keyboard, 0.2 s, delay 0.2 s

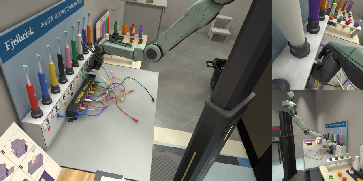R -238 748 1161, -40 89 -22, 17 30 94, 13, tips 22 34 129, 23 79 130, 8 53 87, -13 49 78. Base. Camera 844, 7 60 80, 99 -11 0

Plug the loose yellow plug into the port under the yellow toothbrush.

> d27 r17 s7 q4 x1
